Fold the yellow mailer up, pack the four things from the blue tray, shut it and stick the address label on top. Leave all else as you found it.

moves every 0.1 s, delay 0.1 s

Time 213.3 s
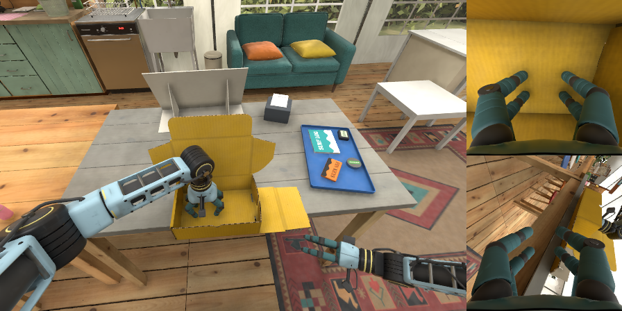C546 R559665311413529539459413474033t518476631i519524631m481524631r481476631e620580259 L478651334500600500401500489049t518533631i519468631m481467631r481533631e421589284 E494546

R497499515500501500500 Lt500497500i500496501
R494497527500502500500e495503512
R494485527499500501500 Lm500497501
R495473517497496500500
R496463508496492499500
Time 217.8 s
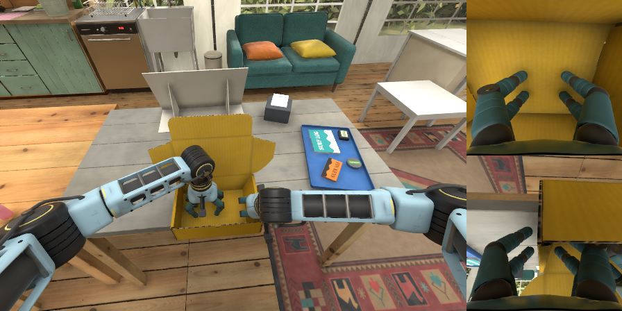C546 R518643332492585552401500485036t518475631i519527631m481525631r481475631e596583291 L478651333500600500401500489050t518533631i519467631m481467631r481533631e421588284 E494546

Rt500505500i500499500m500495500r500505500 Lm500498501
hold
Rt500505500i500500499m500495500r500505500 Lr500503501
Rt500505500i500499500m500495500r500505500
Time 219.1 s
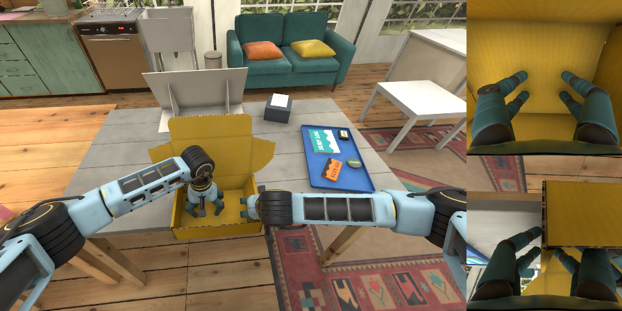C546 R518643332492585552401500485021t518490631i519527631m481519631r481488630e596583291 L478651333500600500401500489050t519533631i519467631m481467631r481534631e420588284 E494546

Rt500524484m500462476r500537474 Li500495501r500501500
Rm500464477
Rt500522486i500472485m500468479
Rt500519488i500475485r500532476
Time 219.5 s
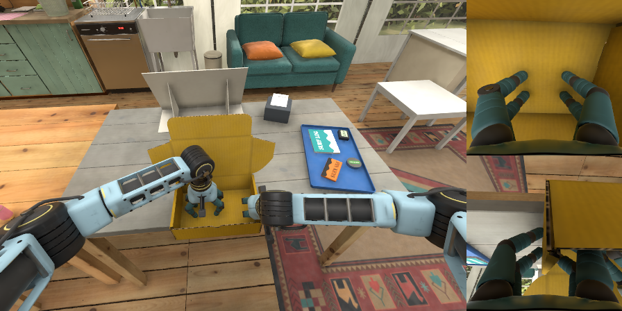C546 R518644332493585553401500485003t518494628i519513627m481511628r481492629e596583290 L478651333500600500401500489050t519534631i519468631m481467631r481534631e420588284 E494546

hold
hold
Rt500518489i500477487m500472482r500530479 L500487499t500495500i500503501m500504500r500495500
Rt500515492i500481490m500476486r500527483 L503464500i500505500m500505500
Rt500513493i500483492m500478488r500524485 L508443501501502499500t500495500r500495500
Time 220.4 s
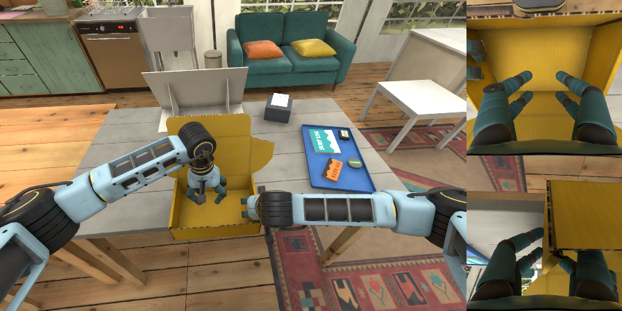C546 R518643331492585552401500485005t518494628i519515628m481513629r481492629e596583290 L483630333505600505400505503031t519523631i519476631m481475631r481526631e418581285 E494546

Rr500511495 L516488501515539487500t500494500i500506500m500505500r500494500
Rt500505498i500494498m500489496 L517490501515540486500t500494500i500506500m500505500r500494500
L518491501516540486500t500494500i500506500m500505500r500494500
Rt500504498i500495498r500510495 L519492502515541486500t500494500i500506500m500505500r500494500
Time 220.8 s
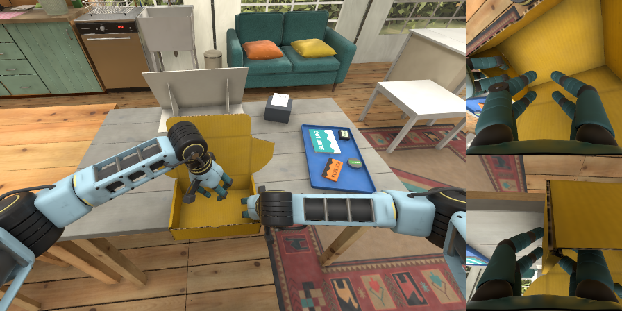C546 R518643331492585552401500485005t518494629i519515628m481513629r481492629e597583289 L489626334525596515414515549017t519516631i519483631m481481631r481519631e413582283 E494546

L519493503515540486500t500494500i500506500m500505500r500494500
L522494505515540486500t500494500i500506500m500505500r500494500
L527495507515539486500t500494500i500506500m500505500r500494500
L541497511514536487500t500494500i500506500m500505500r500494500
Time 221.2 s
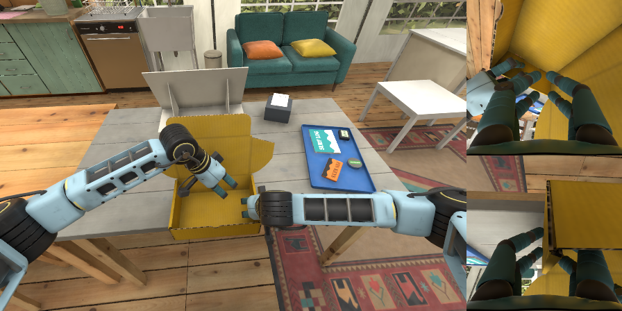C546 R518643331492585552401500485006t518494628i519515628m481513629r481492629e597583290 L497623336546588514448514584002t519508632i519490631m481486631r481512631e412584281 E494546

L553500516513532488500i500506500m500505500r500494500
L558506517510526490500m500505500r500494500
Rm500490495 L553512514508519493500i500504499m500505500r500495500
L536511508505511496500t500498499m500505500
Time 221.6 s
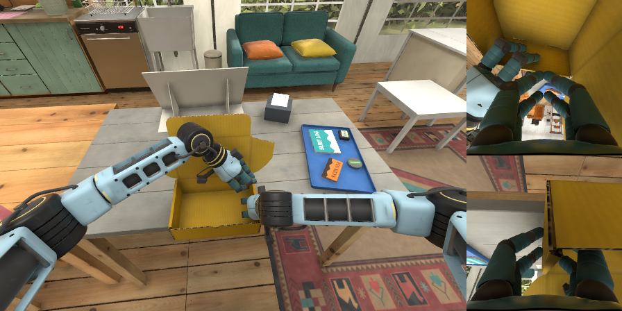C546 R518643331492585552401500485006t518494628i519515628m481513629r481492629e596583289 L515625341560580506480508598000t519506632i519493632m481492631r481506632e425585286 E494546

Lt500496498i500507497m500504498r500496498
Lm500503498
hold
Lt500496498i500507497m500504498r500496498
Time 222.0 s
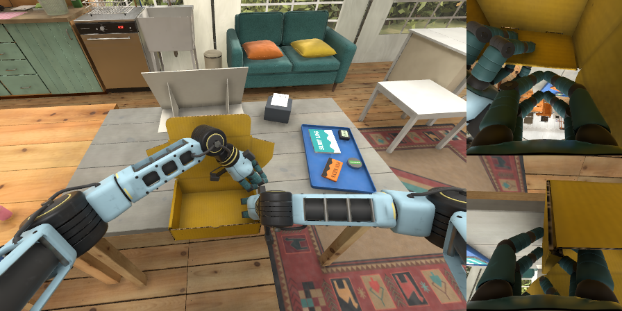C546 R518643331492585552401500485006t518494628i519515628m481513629r481492629e596583289 L519626342561579505484505599000t519505632i519493632m481492631r481505631e430586287 E494546

Rt500504499r500509496 Li500508497r500495498
Lt500495498m500505498
Lt500496498
R500499497t500504498 L498500499i500507497
hold
Ri500494498 Lt500496498
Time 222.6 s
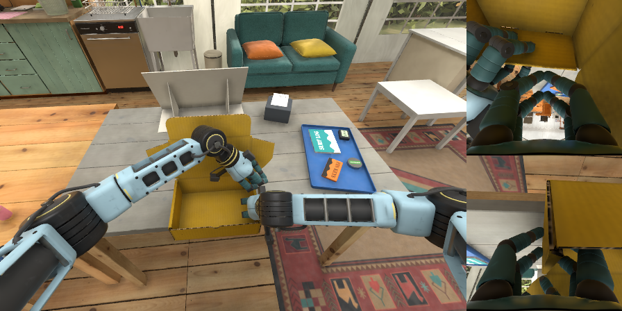C546 R518643331492585552401500485006t518494629i519515628m481513629r481492629e597583289 L519627342561579506484505599000t519506631i519494632m481492631r481505631e430586286 E494546

Li500506497
Lt500497498m500504498
Lr500496498
hold
L499501498i500505497
Rm500490496 L498504498
L497508498
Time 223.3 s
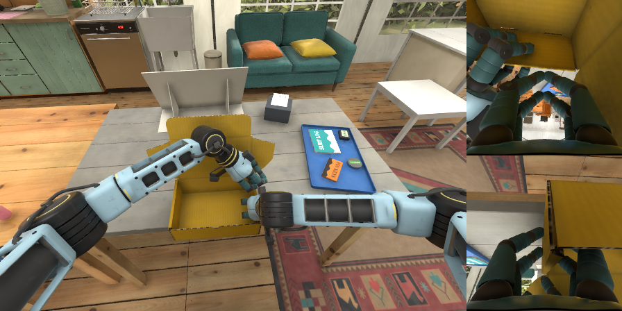C546 R518643331492585552401500485006t518494629i519515628m481513629r481492629e597583289 L519627342561579506484505599000t519506631i519494631m481492631r481505631e429586286 E494546

L498510498500501500500t500497499
L498512498t500495497i500510495m500509496r500491495
Rm500489496 L499515498t501485491i500525485m500523486r500477485
Ri500493497 L499517499500500500500t501476484i500536472m500535474r500466473
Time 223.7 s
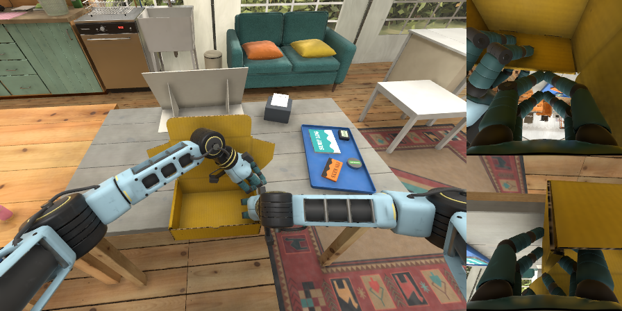C546 R518644331492585553401500485006t518494629i519516628m481513629r481492629e596583290 L519628343562578505485505599000t518505630i519494630m481493630r481504630e429587287 E494546

Rt500505498i500491496m500486494r500511495 Lt501474483i500537471m500536472r500465471
Rt500506497i500489495m500484493r500513494 Lt501475484r500465472
Rt500508496i500487494m500482491r500515492
Lt501475484
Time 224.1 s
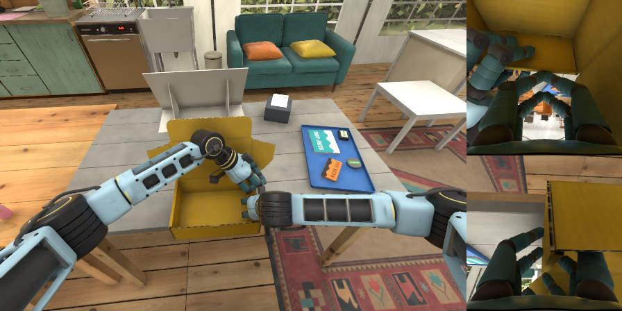C546 R518644332493585553401501485005t518494628i519515628m481513629r481492629e596584291 L519629343562578506485505599000t518504629i519495629m481494630r481503630e430587287 E494546

Li500537472
Lt501474484
Rr500514493
Rt500509495i500484492m500479489r500518490 L498515500
Rt500517490i500473484m500469480r500528481 L496508499
Rt500518489i500470482m500467477r500530479 L493499498i500538472
Rm500466477r500530479 L488491495499498501500
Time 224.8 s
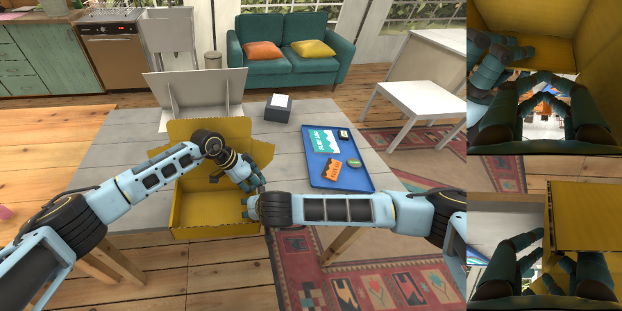C546 R518644331492585552401500485003t518495628i519515628m481512629r481493629e596583290 L518628343562578505484505599000t518504630i519495630m481494630r481503630e429587287 E494546

L482482492499496502500i500538471
Rt500516490i500473483m500469479r500528481 L472476487497488503500i500538470
Rt500511494i500481490m500476486r500520488 L461476483495480506500m500535473
Rt500510495r500520489 L453481481492473507500t500482489i500529479m500527481r500474481
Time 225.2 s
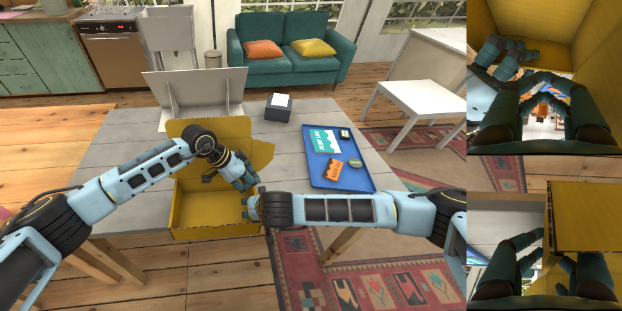C546 R518643331492585552401500485004t518495628i519514628m481512629r481493629e597583289 L510622339558581510473507596000t518504630i519495631m481494630r481503630e419585284 E494546

L451486483491470508500t500500497i500507494m500506495r500495495
R500500499 L453492486490468508500t500514501i500487500m500488501r500514501
Rt500509496i500484493m500480490r500517491 L457495489490468509500t500516502i500484501m500485502r500517502
Rt500503499i500494498m500492497r500507497 L460498490490468509500t500512502m500487502r500515502
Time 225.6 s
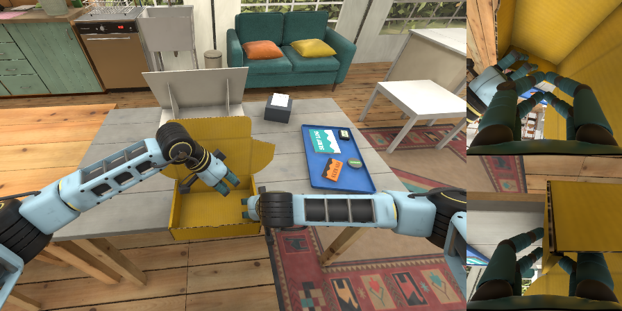C546 R518643331492585552401500485004t518494628i519514628m481512629r481493629e597583289 L494619334545587520440513579012t518515631i519487630m481486630r481513630e408582279 E494546

Rt500499500i500501500m500501500r500499500 L461499491491468509500
Rt500497500i500503500m500503500r500497500 L461501492491468509500t500502500
Rt500496500i500504500m500504500r500496500 L461501493491469510500
L460503493490468510500
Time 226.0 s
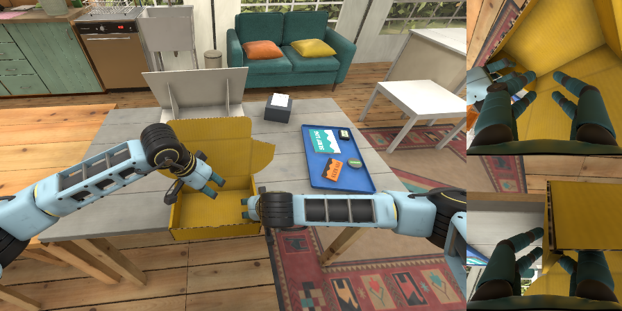C546 R518643331492585552401500485011t518491629i519518628m481516629r481489629e597583289 L481619331528593524415513551025t518521631i519479631m481479631r481521631e402580277 E494546

R500499500499500500500t500496500i500502500r500496500 L460505493490468510500
R499498502493502499500t500493501i500501501m500501501r500494501 L457509493490468509500
R498495505486503498500t500493502i500500502m500502501r500494501 L456512492491469509500
R497493506480504498500t500494502r500495501 L457518493491470509500
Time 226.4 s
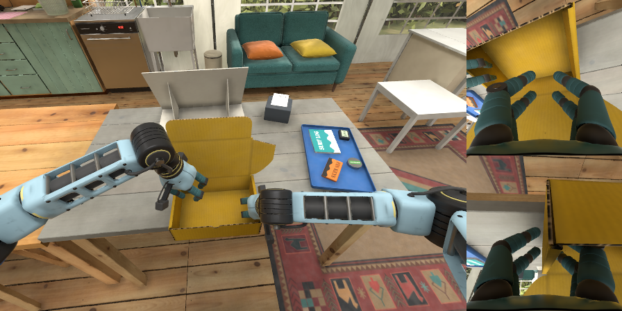C546 R518643331494588547401500487019t518484630i519520629m481518630r481484630e595583291 L467622329511597520402507517026t518521631i519479631m481479631r481521631e399579275 E494546

R497492507477504498500m500502501r500496501 L462523494492474508500
R498495507476504498500t500498501i500500501 L473530497495482506500
R498499506477503498500 L486535499
R499501504483501499500t500499500 L495539501499496502500
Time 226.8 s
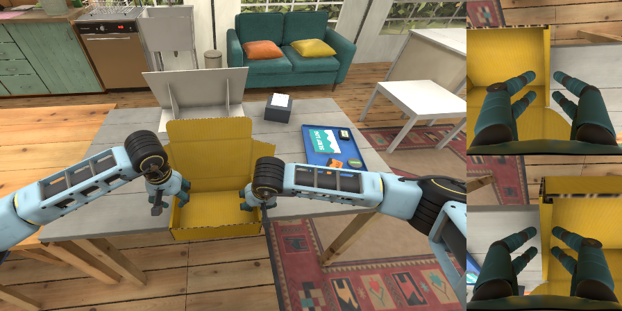C546 R518642333498597522400500491023t518481631i519520631m481520631r481481631e590581295 L457631328500599514400501493026t518521631i519479631m481479631r481521631e398581272 E494546

Rt500505500i500496500m500495500r500504500 L499539501t500495500i500505500m500505500r500495500
R500500500496500500500 L500529501
Rt500505500i500496500m500495500r500505500 Lt500494500i500505500m500505500r500495500
Rt500505500i500496500m500495500r500504500 L500505499t500494500i500505500m500505500r500495500
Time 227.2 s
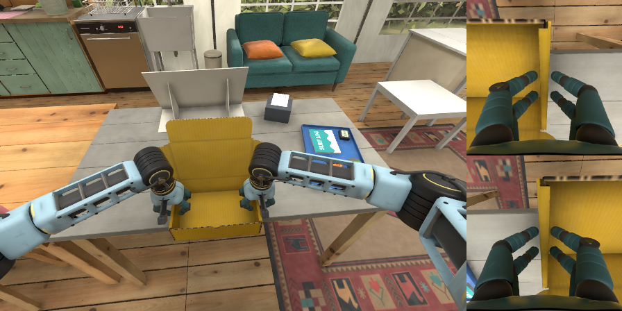C546 R517642334499599513400500491015t518485631i519516631m481515631r481484631e588581296 L456642329498599513400500491016t518516631i519484631m481483631r481517631e399585271 E494546

Rt500505500i500496500m500495500r500504500 Lt500494500i500505500m500505500r500495500
Rt500505500i500496500m500495500r500504500 Lt500494500i500505500m500505500r500495500
Rt500501500i500496500m500499500r500504500 Lt500494500i500505500m500505500r500495500
Ri500498500m500500499r500504500 Lt500499500i500501500m500501500r500495500
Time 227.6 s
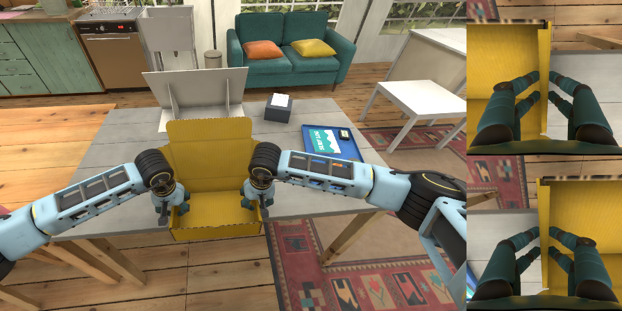C546 R517642334499599514400500491008t518489632i519513631m481513632r481488631e588581296 L456642329499599514400500492007t518511632i519488632m481488632r481512631e399585271 E494546

R500500499t500502499i500499500m500498499r500501500 Lt500495498i500507498m500506498r500495498
Rt500512495i500486494m500483493r500514494 Lt500484492i500522489m500522489r500480490
Rt500521489i500471483m500469483r500528483 Lt500475485i500535477m500535477r500467478
Rt500527483i500462473m500461472r500537473 Lt500472482i500539471m500538471r500463472
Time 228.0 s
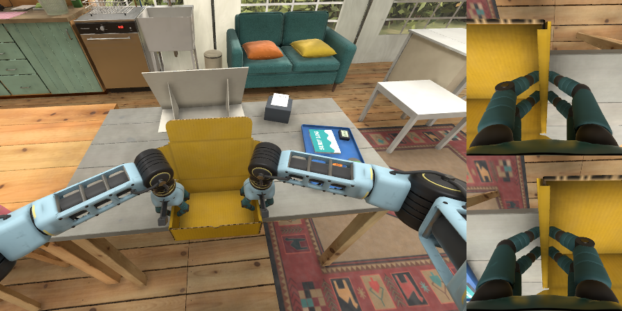C546 R517642334499599514400500491003t518491631i519510630m481510631r481491630e588581296 L456642329499599514400500492003t518509631i519490631m481490631r481509631e399585271 E494546

Lt500473483r500464473
Ri500464474 Lm500537472
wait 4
L501499499
hold
hold
R501484506 L502484506
R503471515500499500500 L504471513
R505468526 L506468523501498500500
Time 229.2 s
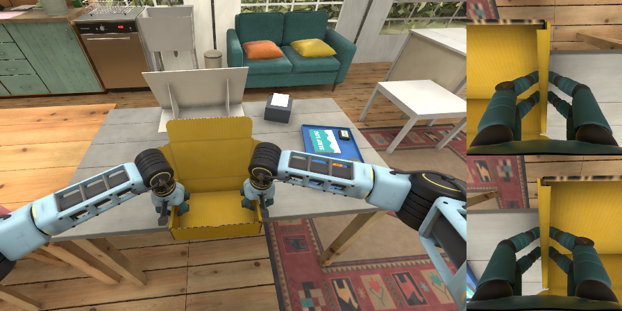C546 R518640335499599514400500491003t518491630i519510630m481510631r481491630e588579297 L456640330499599514400500492002t518509631i519490631m481490631r481509630e400584272 E494546

R506475532500498500500 L508475527
R505486525 L506486522500498500500
R503493514 L504492512
hold
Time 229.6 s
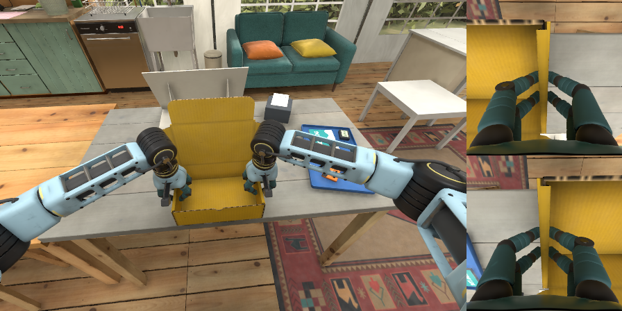C546 R519632344499599513401500489003t518491630i519510630m481510631r481491630e587576298 L458633337498599513401500490002t518509631i519490631m481490631r481509630e404582277 E494546

hold
hold
hold
B502498500
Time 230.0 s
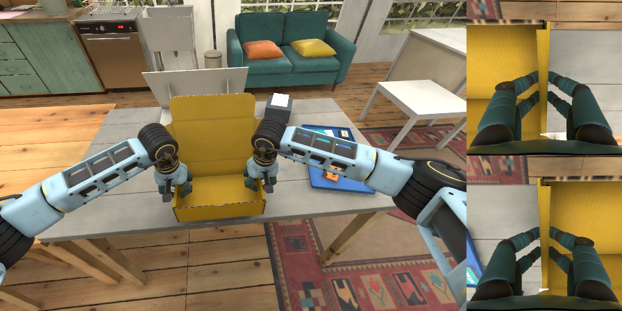C546 R520632345499599514401500489003t518491630i519510630m481510631r481491630e587576298 L459632338498599514401500490002t518509631i519490631m481490631r481509630e404582277 E494546

B508492502
L501500500 B516483504
B525474506
B532467508
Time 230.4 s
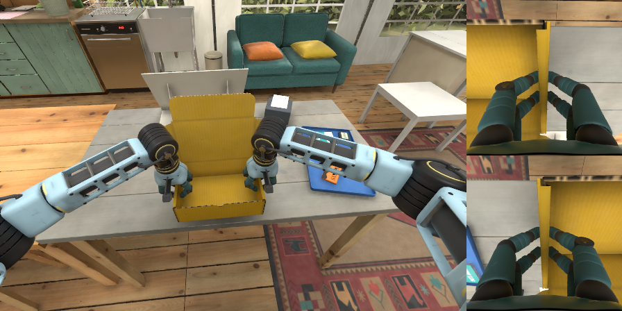C546 R520632345499599514401501489003t518491630i519510630m481510631r481491630e589576302 L459632339499599514401500490002t518509631i519490631m481490631r481509630e407582280 E494546

B539461509
B543456510
B546453511
Rt500525485i500464473r500536473 B546453512
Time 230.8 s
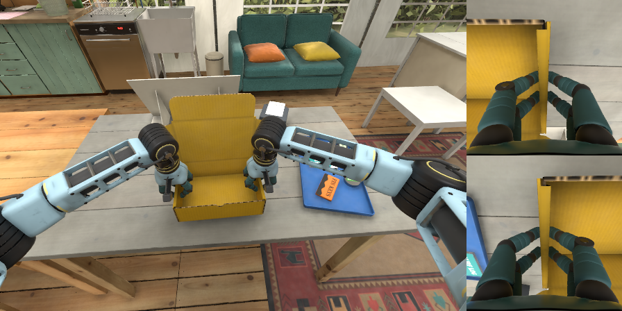C546 R520632345499599514401500489003t518491630i519510630m481510631r481491630e589576302 L459632338498599514401500490002t518509631i519490631m481490631r481509630e407582280 E494546

B546454512
B543456510
B538458507
B532464507
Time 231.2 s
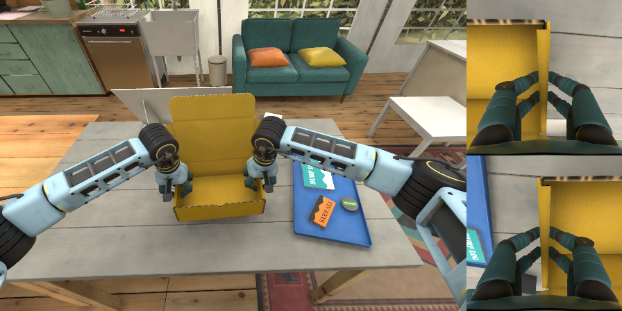C546 R522631347500599514401501489003t518491630i519510630m481510631r481491630e594577305 L461632340499599514401501490002t518509631i519490631m481490631r481509630e413582284 E494546

B526473506
B518482505
B509492503
hold
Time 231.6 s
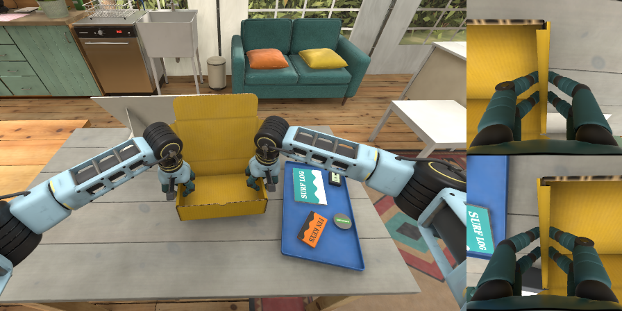C546 R521632346498599513401500489003t518491630i519510630m481510631r481491630e588577300 L460632340498599513401499490002t518509631i519490631m481490631r481509630e407582280 E494546

hold
Lt500474484
hold
hold
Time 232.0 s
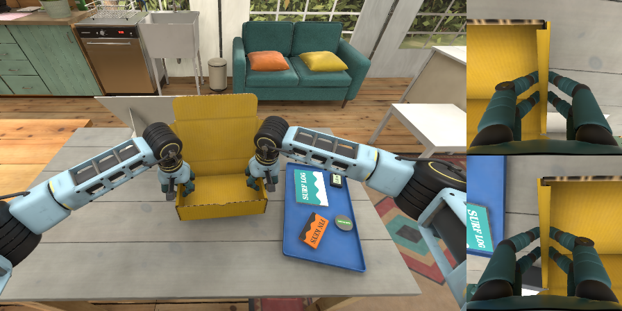C546 R522632348499599514401500489003t518491630i519510630m481510631r481491630e590577302 L461632341498599514401500490002t518509631i519490631m481490631r481509630e410582283 E494546

hold
hold
hold
hold
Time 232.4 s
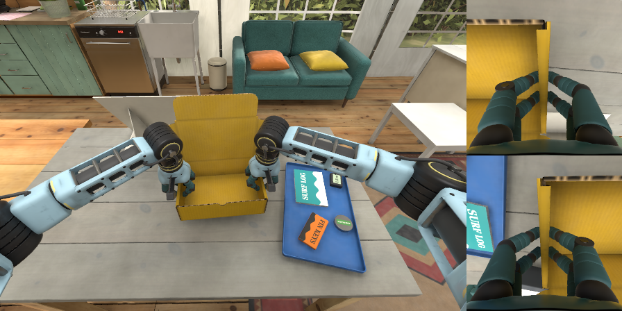C546 R522632347499599514401500489003t518491630i519510630m481510631r481491630e590577302 L461632341498599514401500490002t518509631i519490631m481490631r481509630e410582282 E494546

hold
R501509501 L501508502
R501515501 L501515501
R501520501 L501520501
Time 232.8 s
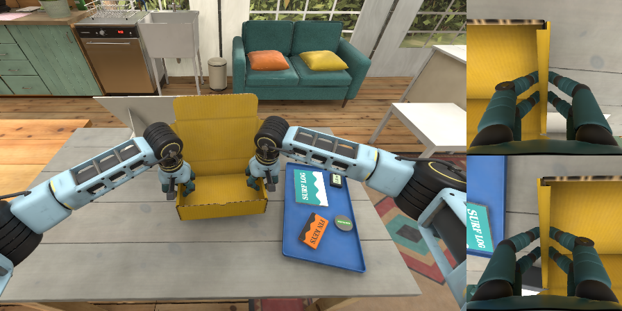C546 R522633347499599514401500489003t518491630i519510630m481510631r481491630e590578301 L461633341498599514401500490002t518509631i519490631m481490631r481509630e410583282 E494546

R501522501 L501522501
R501523501 L501522501
R501522501 L501521502
R501515501 L501516502
